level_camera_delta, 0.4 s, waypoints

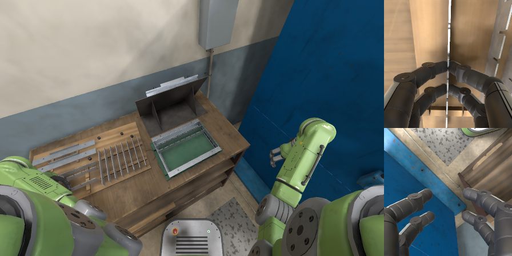R 419 654 287, 0 100 0, -97 0 22, 40, tips 18 -28 146, 18 28 147, -18 28 147, -18 -28 147. L -580 720 175, 0 100 0, -44 0 90, 0, tips 19 5 145, 18 -6 145, -18 -6 145, -18 5 145. Base. Head 0 53. Camera 761, 0 80 60, 100 -1 0

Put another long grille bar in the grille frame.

R500500500500500500501t500500500i500500500m500500500r500500500 L511443505t500473481i500539470m500539470r500461470 B500500500
